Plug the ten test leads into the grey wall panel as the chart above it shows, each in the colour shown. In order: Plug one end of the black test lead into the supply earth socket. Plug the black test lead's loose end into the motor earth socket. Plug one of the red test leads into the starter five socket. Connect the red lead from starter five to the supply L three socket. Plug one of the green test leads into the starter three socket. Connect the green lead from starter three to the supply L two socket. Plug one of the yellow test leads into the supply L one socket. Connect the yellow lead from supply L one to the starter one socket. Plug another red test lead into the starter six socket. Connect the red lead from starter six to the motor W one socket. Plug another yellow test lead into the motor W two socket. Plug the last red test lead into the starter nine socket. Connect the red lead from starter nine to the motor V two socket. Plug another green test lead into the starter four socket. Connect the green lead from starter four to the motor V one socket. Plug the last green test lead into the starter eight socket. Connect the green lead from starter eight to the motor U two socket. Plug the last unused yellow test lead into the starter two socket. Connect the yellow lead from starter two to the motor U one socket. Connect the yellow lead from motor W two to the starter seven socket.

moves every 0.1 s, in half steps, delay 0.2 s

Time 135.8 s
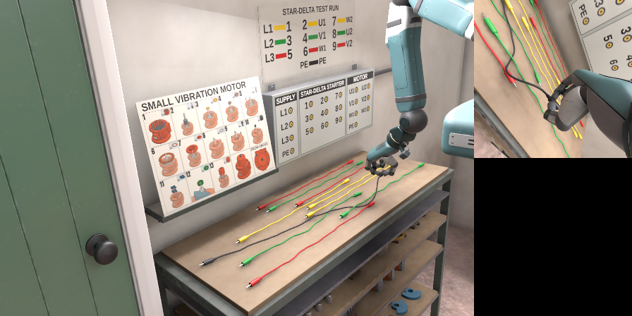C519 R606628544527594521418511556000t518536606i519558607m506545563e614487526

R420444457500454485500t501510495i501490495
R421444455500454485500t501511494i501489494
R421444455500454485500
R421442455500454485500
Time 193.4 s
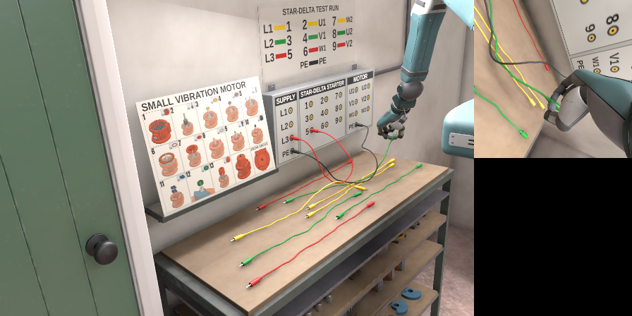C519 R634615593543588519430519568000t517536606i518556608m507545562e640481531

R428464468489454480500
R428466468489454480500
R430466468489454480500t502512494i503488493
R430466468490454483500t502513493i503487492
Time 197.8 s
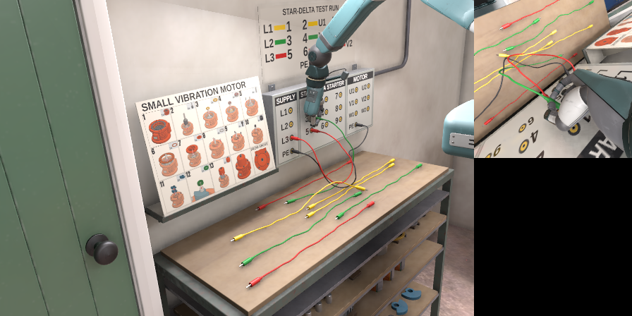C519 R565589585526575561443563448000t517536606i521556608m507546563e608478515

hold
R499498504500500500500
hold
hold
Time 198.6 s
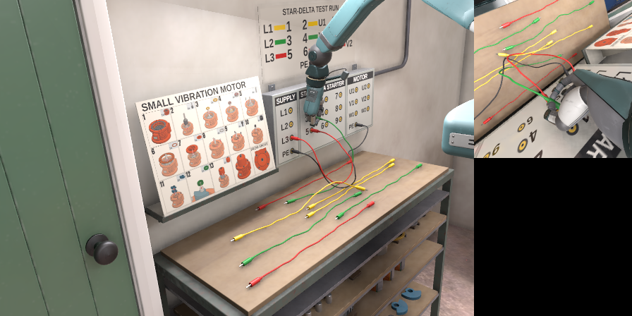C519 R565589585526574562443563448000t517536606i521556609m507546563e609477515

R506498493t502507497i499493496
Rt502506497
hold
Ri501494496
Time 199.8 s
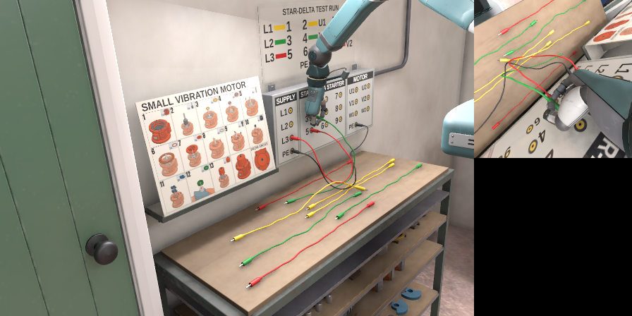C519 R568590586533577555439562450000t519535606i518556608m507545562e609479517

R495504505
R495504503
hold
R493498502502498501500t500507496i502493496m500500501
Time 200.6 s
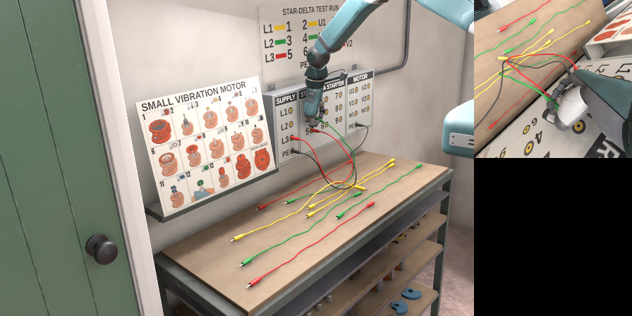C519 R566590586530576557439562450000t520535606i519556608m507546563e608480516

R494494500
Ri502487492
R499500504500500500500
hold
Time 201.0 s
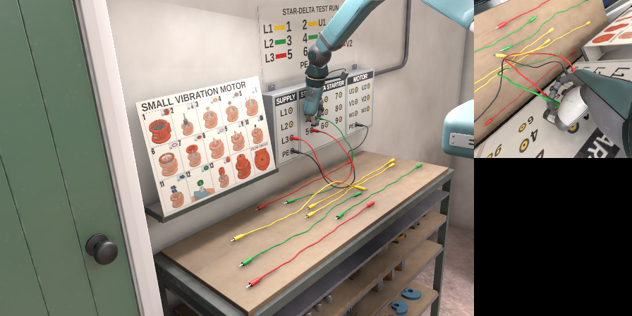C519 R565589586528575560440562450000t517536607i520556608m507546563e608478515

hold
R503500497
R508500492
R509500490t502511493i502489493
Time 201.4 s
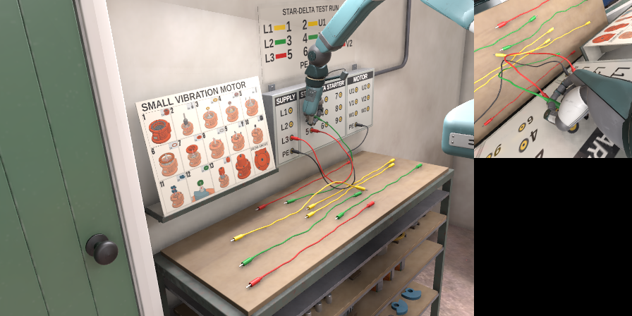C519 R565589586528575560440562450000t518536606i518556608m507546563e608478515

R508498492t502507496i502493496m500500499
R505498495t501506497i501494496
hold
hold
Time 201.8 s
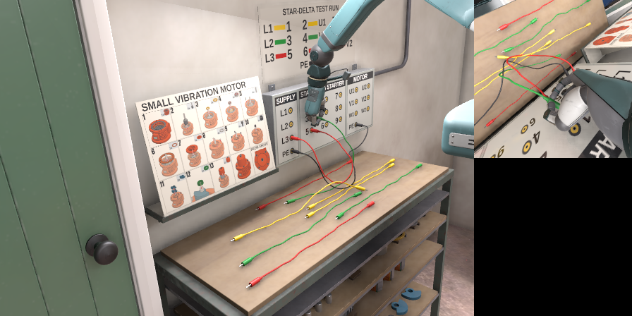C519 R567589584528575560440562450000t518536606i519556608m507546562e609476514

hold
R505506505497504497500
R507510512495504496500
R506510514495504496500
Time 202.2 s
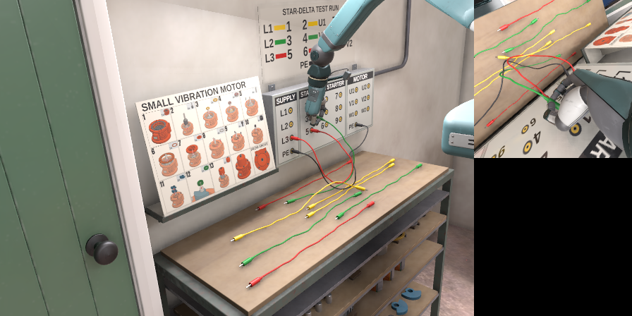C519 R567589584529575559440562450000t518536606i519556608m507545562e609477515

R506508508
R501506504498502499500
R497506503
R495506505
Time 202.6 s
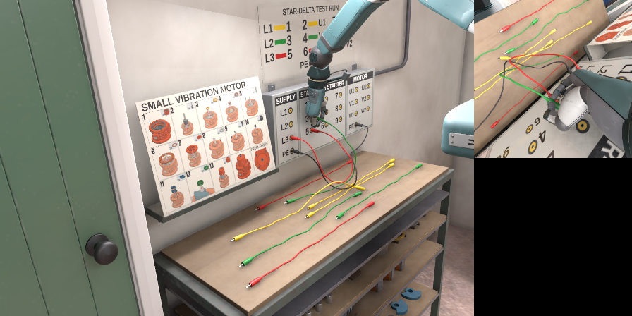C519 R568591586531576557440562450000t518536606i519556608m507545562e609480517

R495506505
R497504503
R498502501
R496502501500498500500
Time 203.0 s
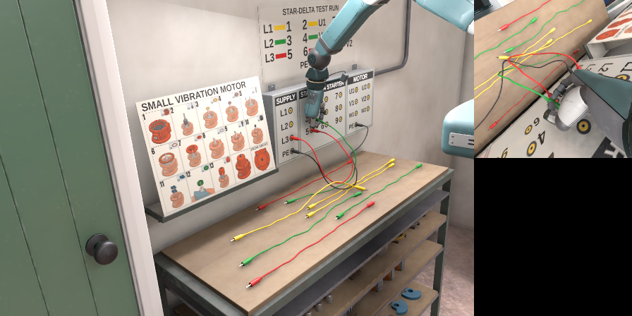C519 R567593587531576556440562450000t518536606i519556608m507545562e608481518

R493500502
R494496500502498501500
R494492498503498503500
R495488496503496503500
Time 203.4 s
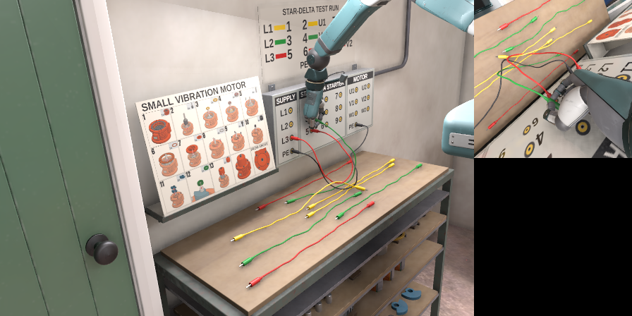C519 R566592587531576557440562449000t519535606i519556608m507545562e608481518

R495488496503496503500t500508496i501492496m500500501
R493488496503496503500t500510495i502491495
R492488498505496504500t500511494i502489494
R496492499t500512493i502488493
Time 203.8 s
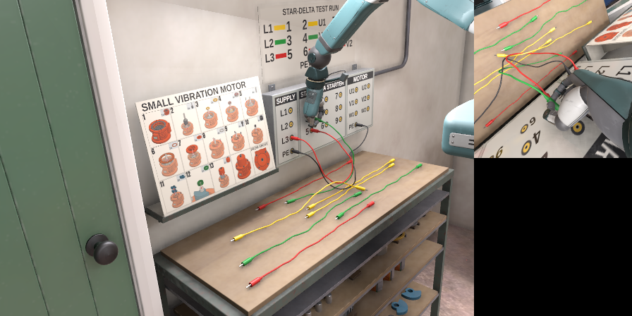C519 R565590586528575560440563450001t519535607i520556609m507545563e608479516

Rt500514492i502487492
hold
hold
R498496501
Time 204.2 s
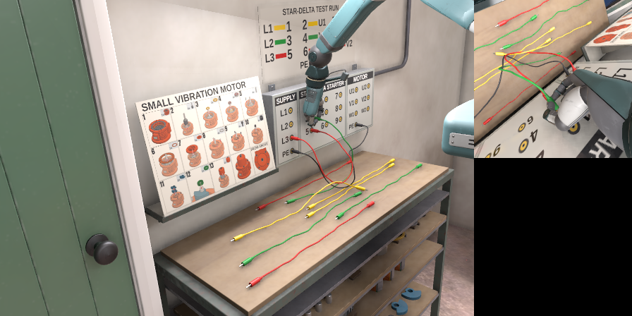C519 R565590586527574561440563450001t519535607i518556609m507546563e608478515

Rt501520487i504481486m500499500
R495494505t503526481i506476480
R493494509
R490494514i506475480
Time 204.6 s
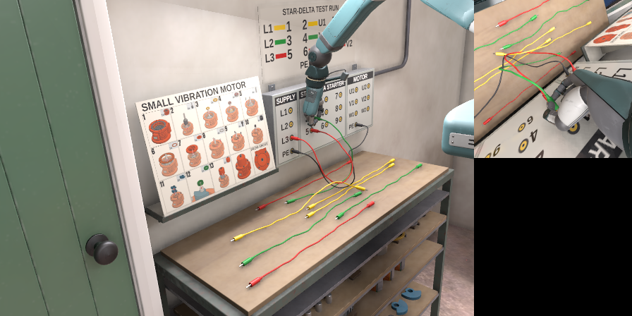C519 R565589586527575561440563450000t519536607i519556609m507545563e608478515

R487494517t502526481
R487494517
R487492517
R488492515
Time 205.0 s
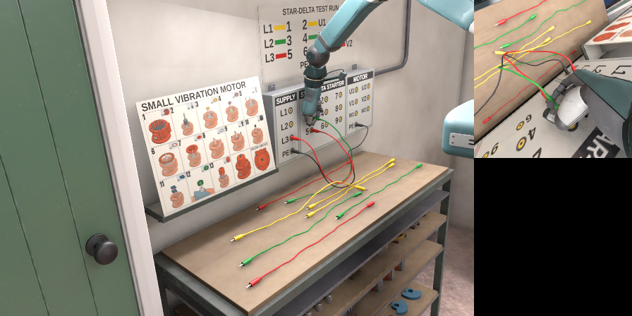C519 R564589588527575561441563449000t520537607i519557609m507545563e608480516

R488492515
R490490514
R493492511
hold
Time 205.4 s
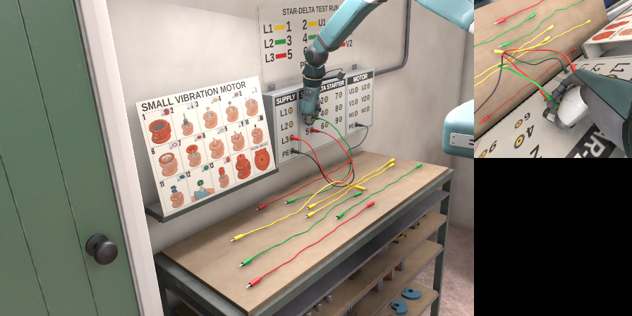C519 R563589589527575561441563449000t520537607i518557610m507545563e607480516

hold
R496494505t500515490i503484489
R500496500t500501499i500498499
R500498500t500498500i500502500
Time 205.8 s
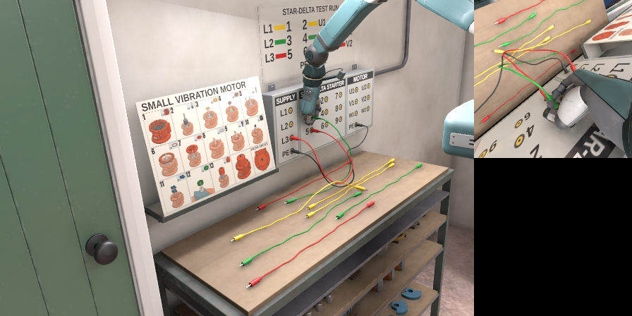C519 R563589589527574561441563449000t520537607i519557610m507545563e607480516

Rt500496500i499504500
Rt500491500i499509499m500500502
Rt499489501i499510498m500500505
Rt498494500i499505498m500499505
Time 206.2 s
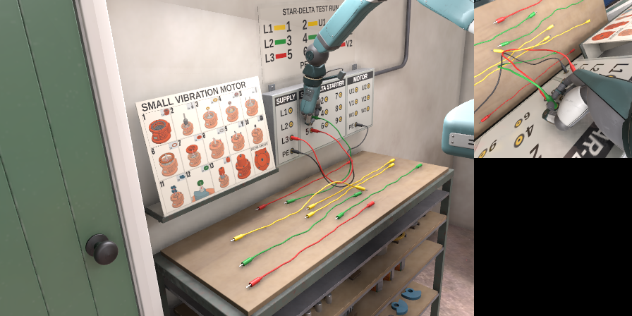C519 R563589589526574562440563450006t520532607i518562609m507544563e608480516

Rt498499499m499499510
R500500500t499501499i500499500m499500509
R500492492m500501509
R506484477500498500500m500502506
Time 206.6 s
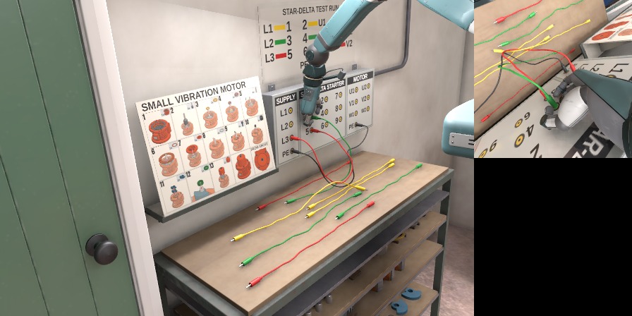C519 R563589588526574561440563450013t518527606i517567608m506543574e608479516

R525478447m500501500
R543480419m500500498
R546494403498512506500
R539514403499528510500t500501500m500499498
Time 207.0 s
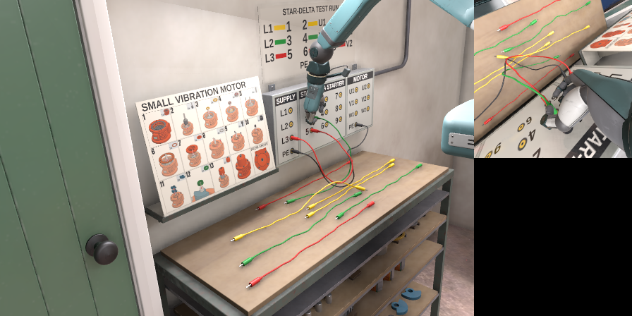C519 R568585578526574562441563449014t518527606i517567608m506544577e611471509

R527532418498540516500t500505499i501495498m500499497
R517542432497546518500t500502500i500498500m500500499
R511546439497546520500t500506498i501494497m500500498
R509546438496546522500t500499500i500500501m500500501
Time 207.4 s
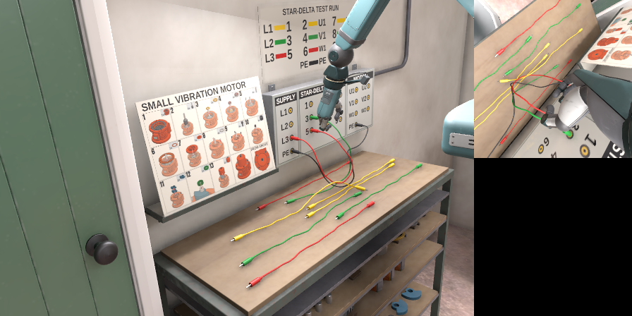C519 R574590560533578554423555467009t518530606i518564607m506543574e614464503

R509546438494546521500t500504499i501495499m500500499
R509544438494546523500t499498501i499502501m500500501
R508544442494546523500
R507544444492544523500t500497501i499503501
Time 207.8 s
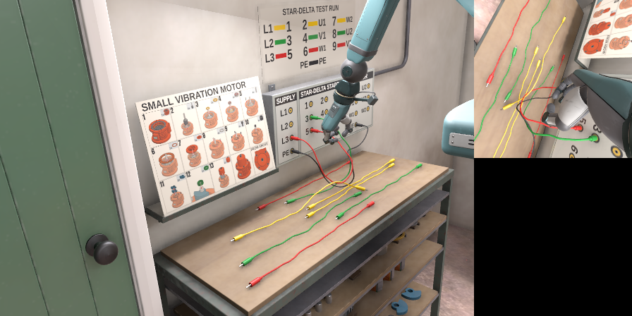C519 R577600547536585539409541494005t518532605i518561607m506543574e612465502

R504546447491544525500
R501544451491544526500
R498544456489544526500
R497544460489542526500
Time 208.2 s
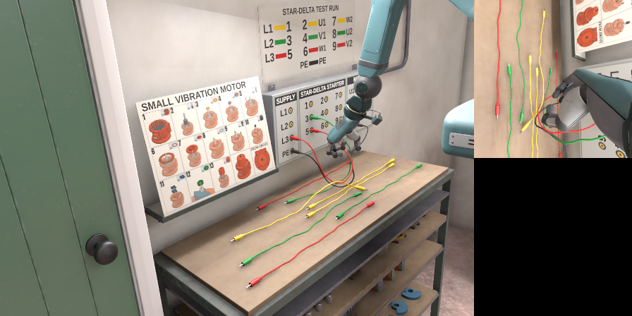C519 R578610536530593523406525523009t518530606i518564608m506543574e608469503

R494544461489542526500
R493544465488540528500
R490546468486540527500
R488546470484540529500
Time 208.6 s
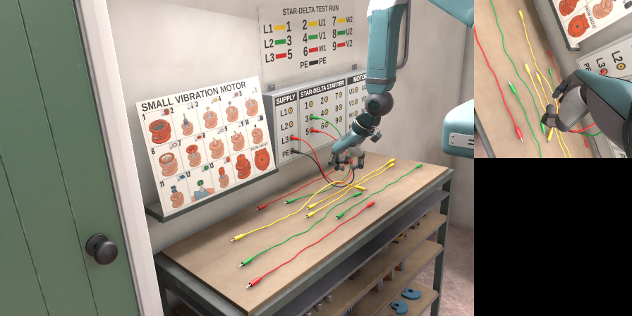C519 R576620527516598508414510549009t518529606i518564608m506543574e601477507

R487546472484540529500
R488546474484540529500
R487546473483538531500
R483546479481536530500
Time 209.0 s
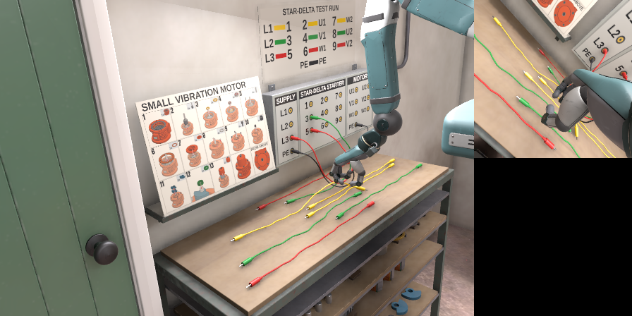C519 R573630521496600494431501572009t518529606i518564608m506543574e593489510

R467546499482536528500
R447542527482534526500
R433530556489524518500
R425518577495514509500
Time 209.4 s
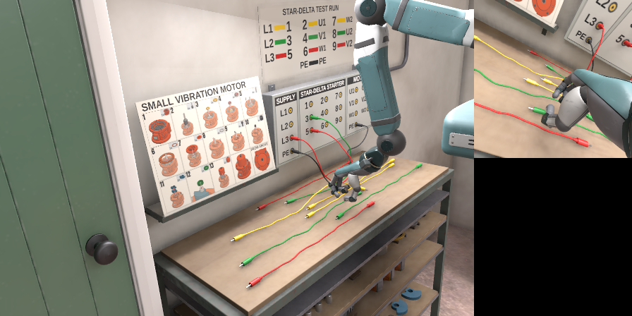C519 R565639520472595485452500588009t518529606i518564608m506543574e587503512

R422510588499508504500
R426506589500506500500
R437502578
R452502560502502501500
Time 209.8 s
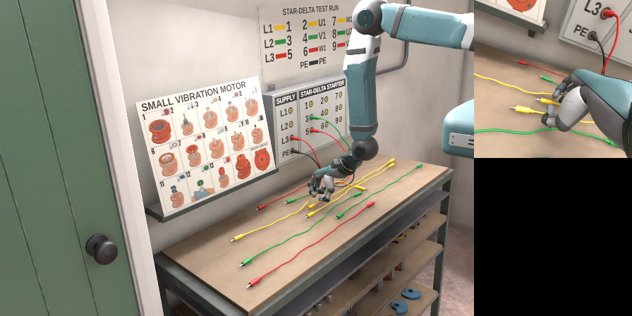C519 R548642537467593485459500591009t518529606i518564608m506543574e587506515

R468502541
R480502528500502500500
R489500516
hold
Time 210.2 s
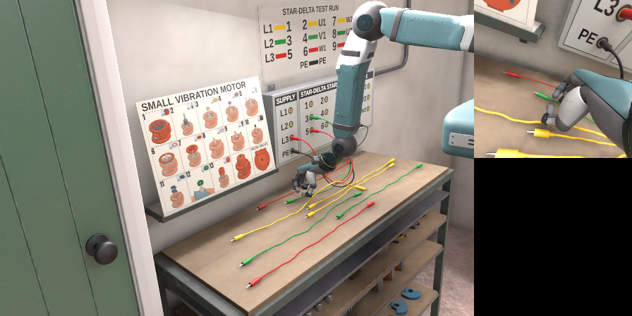C519 R540643547467593486460500592009t518529606i518564608m506543574e587509516

hold
hold
R481518509502498501500
R462536517502496501500
R465540513
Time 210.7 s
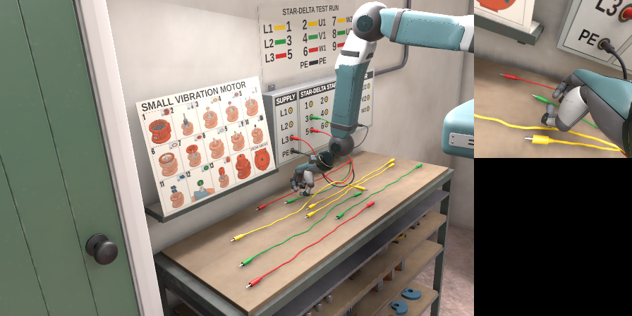C519 R540643548467593486460500592009t518529606i518564608m506543574e587511516

R482532505500498500500
R496520501
R500512500
hold
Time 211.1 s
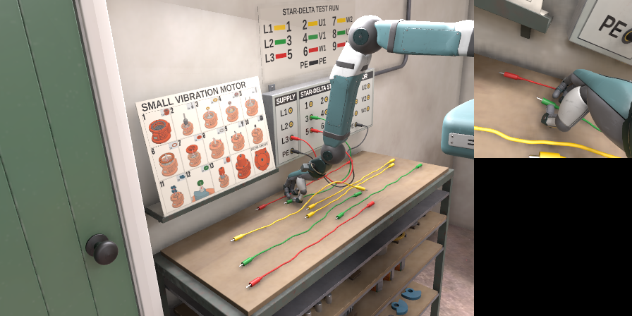C519 R534650550468594486458499591009t518529606i518564608m506543574e585518517

hold
Rt500505500i501495500
R500504500
Ri501495500
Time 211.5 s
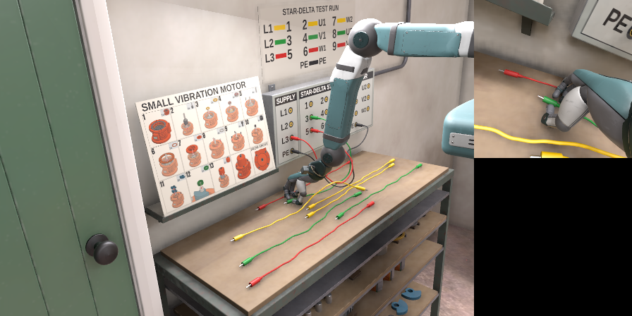C519 R534651550468594486458499591009t518529606i518564608m506543574e585519517

Ri500495500
Ri500495500
Rt499498501i500495500
Rt500500499i500498499
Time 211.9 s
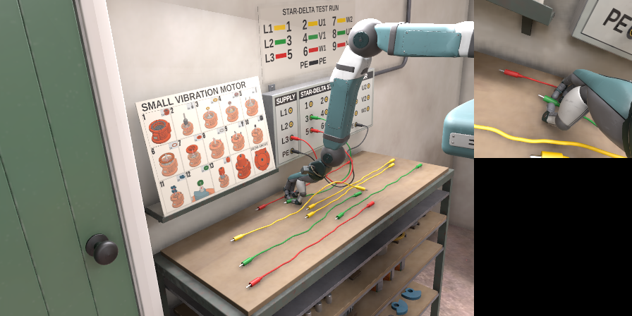C519 R534651550468594486458499591002t518533606i518558608m506543574e585519517

Rt500506497i501495496m500500497
R502504499t501511495i502491494
Rt501512495i502490494m500500497
Rt501512495i502489495m500500497
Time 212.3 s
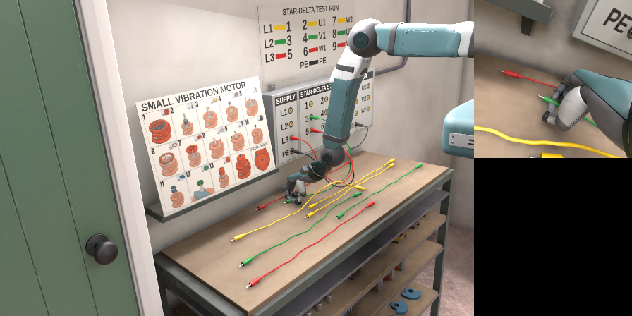C519 R534651550468594486458499591001t518534605i519556607m506543573e585519517

Rm500500497
Rm500500497
R500502500m500500497
hold
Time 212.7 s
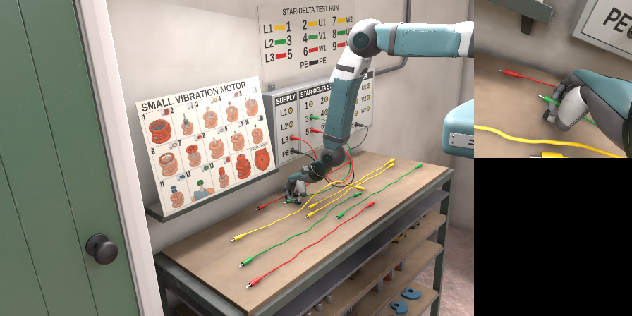C519 R534651550468594486458499591000t518535606i519555607m506543569e585519517

Rm500500497
hold
R500498500
R500490500t501512494m500501498
R504470495t501510495i501491495
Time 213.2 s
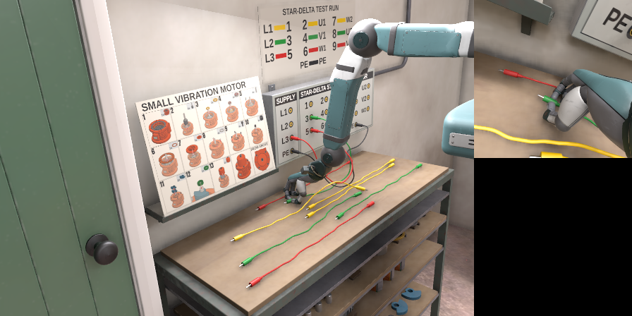C519 R534651550468594486458499591000t518535606i519555607m506543565e585519517

R510444486t500506497i500494497m500501498
R530442465500498500500t500505498i500496498m500501499
R555460436t501506497i501495497
R571480416500496500500t501507496i501494496
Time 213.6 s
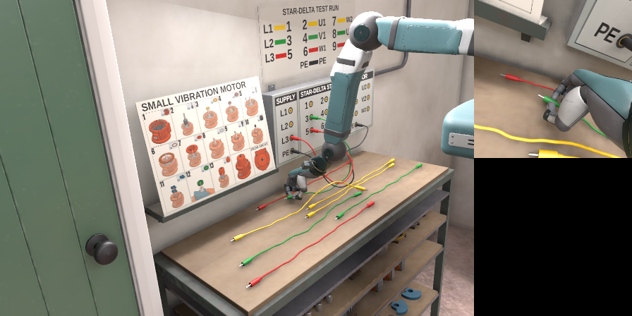C519 R537642547468594486458499591001t518535606i519556608m506545563e586509515

R577488407500494500500t501508496i502492496
R580490406498494499500t501510495i502491495
R579488408t501511494i502490494
R570468418494498500500t501512493i501489493
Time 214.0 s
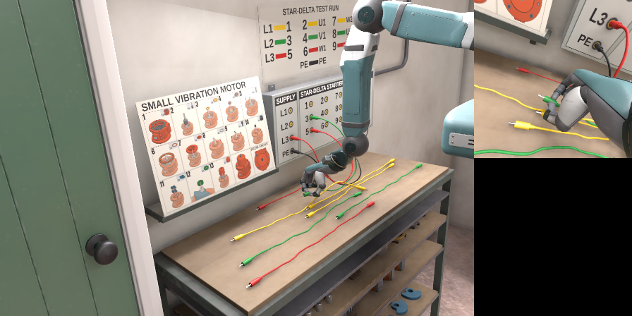C519 R551639531468594485455499589001t518535606i519556608m506545562e586502512

R559440435490504499500
R540414467484516500500t502513493i500488493
R515402504477528502500i496489494
R498408531474536503500
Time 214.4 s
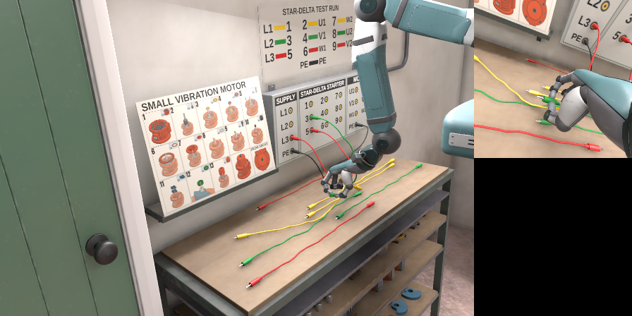C519 R565629516468593481457503590000t516535606i525554607m506545562e590490507

R490424543470540502500
R489438547471542500500t502510495i501491495
R491448547471542500500t502508496i501493496
R491456547473544501500t502507497i501494497
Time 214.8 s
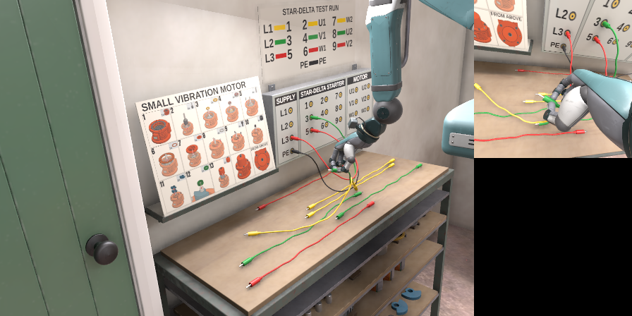C519 R564611521459587473481521596000t518535606i520555608m506545562e603472502

R491460547473544501500t501506497i500495497
R491462547475544501500t501507497i500494497
R493464548475544499500t501508496i501493496
R493466548475546499500t501510495i502491495
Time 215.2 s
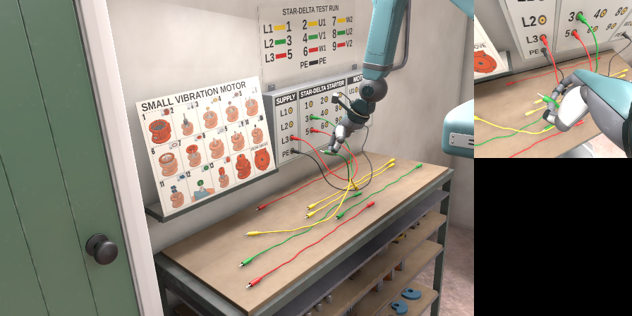C519 R562602531449581470511540591001t519535606i519556608m506545562e610465499

R491466547475546499500t501511495i502490494
R489464549476546497500t502512494i502489493
R486464552478546496500t502513493i502488492
R475472560482540497500
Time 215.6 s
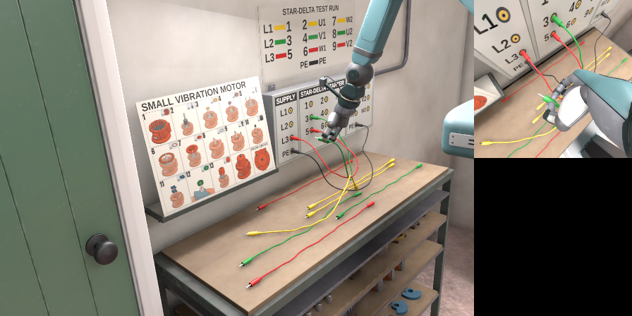C519 R559594541440576475540555573000t519535606i520556608m506545562e613463499

R460484570486530498500t501513493
R454496568492520498500
R458504555
R468506539500502500500
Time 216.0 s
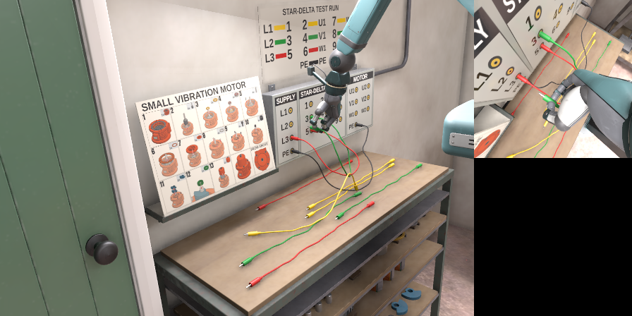C519 R553589554436575482558562553000t519535606i519555608m506545562e611467504

R480504526t501511494i502489494
R488502515t501507496i502493496
Rt501506497i501494497
hold
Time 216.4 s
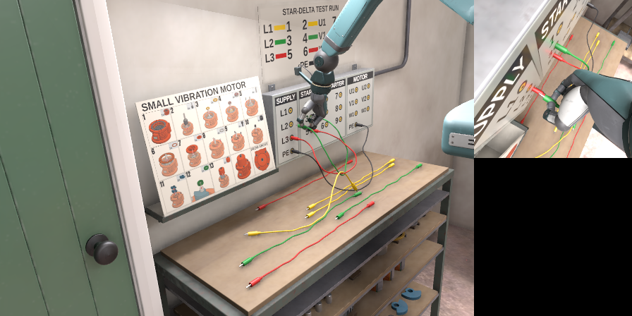C519 R547590561436575483559563551000t519535606i521556608m506545562e608471507

hold
hold
R499500502
R493502509498504499500
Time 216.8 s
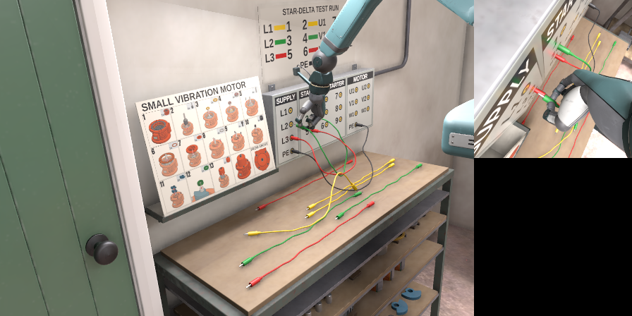C519 R546590562436575483559563551000t519535606i520556608m506545562e608472507

R488504515496506499500
R488502515
R491500510
R496498505
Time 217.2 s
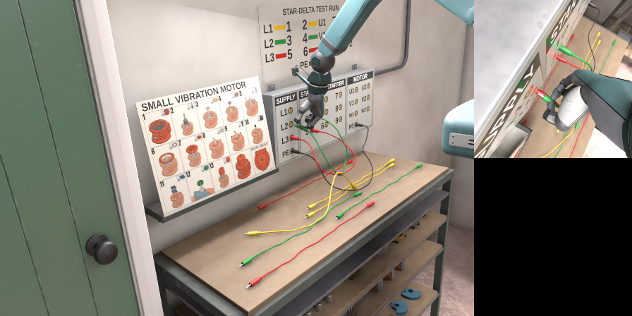C519 R545591564436575483561563549000t519535606i519556608m506545562e606474508

R499498504
R497498503
R496498505
R498494508
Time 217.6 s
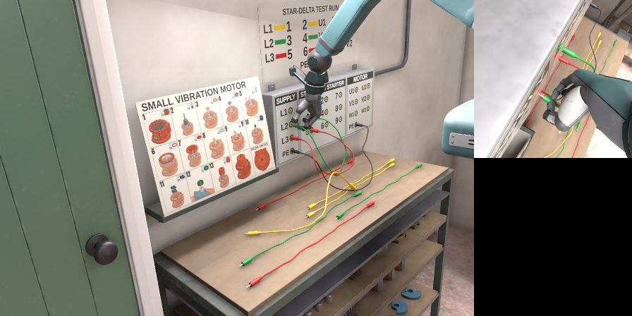C519 R544590565436575483561563549000t518535606i519556608m506545562e606474509

R502492509500500500500t501507497i500493496
Rt502509496i501491495
Rt502510495i502490494
Rt502512494
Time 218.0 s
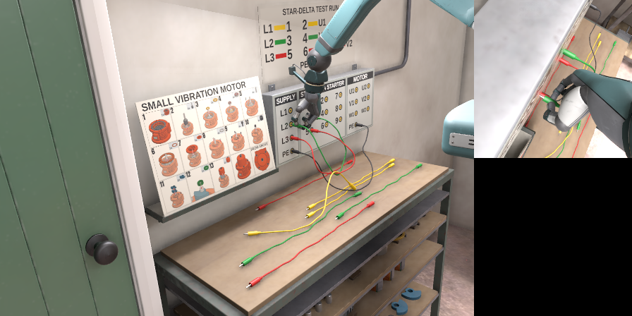C519 R544589566436575483561563549001t518535606i519556608m506545562e606474509

R497498503t503513493i502488492
Ri501487492
Rt503514492i502486491
R497500503t504522486i504480485m500500501
